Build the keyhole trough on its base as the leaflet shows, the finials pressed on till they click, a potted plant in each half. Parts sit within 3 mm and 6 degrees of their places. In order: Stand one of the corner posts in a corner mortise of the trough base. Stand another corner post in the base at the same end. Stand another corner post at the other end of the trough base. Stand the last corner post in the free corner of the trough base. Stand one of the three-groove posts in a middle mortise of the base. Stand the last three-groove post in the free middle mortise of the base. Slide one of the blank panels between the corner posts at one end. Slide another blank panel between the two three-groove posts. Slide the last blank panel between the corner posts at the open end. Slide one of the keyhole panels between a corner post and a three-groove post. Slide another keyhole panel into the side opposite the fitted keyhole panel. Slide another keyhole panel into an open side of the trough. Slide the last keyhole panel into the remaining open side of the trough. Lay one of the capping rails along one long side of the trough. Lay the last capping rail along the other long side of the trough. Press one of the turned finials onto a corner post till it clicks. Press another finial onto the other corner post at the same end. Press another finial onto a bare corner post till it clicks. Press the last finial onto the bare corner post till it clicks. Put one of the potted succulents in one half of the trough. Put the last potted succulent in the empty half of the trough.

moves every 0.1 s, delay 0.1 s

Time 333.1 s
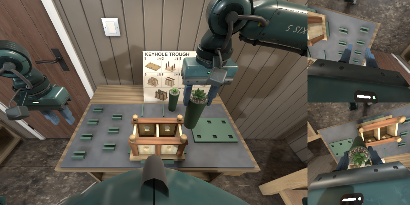C546 R530564314501600500400501500055e601521296 L428584311501600501400501500039e371532260 E500545

R469517504
R481534502
R492543501
R498541500
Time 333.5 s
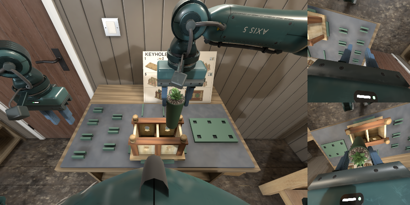C546 R516570316501600500400501500055e590521303 L428584311501600501400501500039e371532260 E500545

R500532500
R500522499
R501511500
R501504500
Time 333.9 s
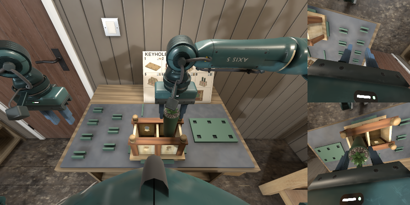C546 R515584316500600500400500500055e589528304 L428584311501600501400501500039e371532260 E500545

hold
hold
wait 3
R500505500
R500511500500500501500
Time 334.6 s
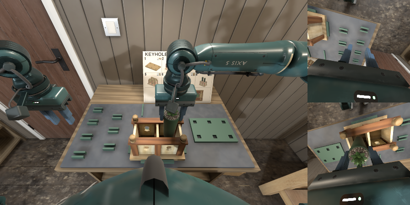C546 R515585316500600500400500500055e590529304 L428584311501600501400501500039e370532260 E500545

R500519499
R500525499
R500528500
R500527500
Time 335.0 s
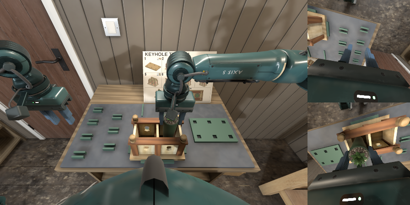C546 R515593316499600500400499500055e590533305 L428584311501600501400501500039e370532260 E500545

R500521500
R500515500
R500509500
R500505500500500500517
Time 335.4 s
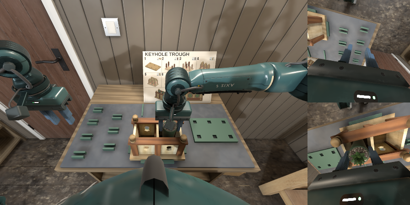C546 R515603316499600500400499500055e590538305 L428584311501600501400501500039e370532260 E500545

R500502500
hold
hold
hold
